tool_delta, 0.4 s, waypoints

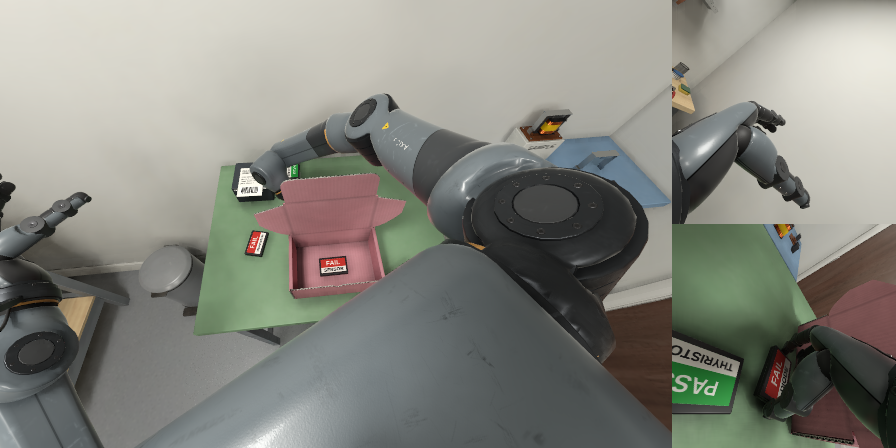R -72 672 381, 1 93 -37, 99 -6 -11, 51, tips 16 -1 123, 28 91 125, 6 43 75, -13 40 67. L -416 269 211, 19 -10 98, 96 25 -16, 96, tips 17 13 122, 29 -106 123, 6 -107 125, -18 -107 121. Base. Head -33 60. Camera 690, 0 87 50, 100 0 0

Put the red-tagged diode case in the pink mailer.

R500502500500500502485t502511502i499486501m500500497r500500497 L500501500 B500500500
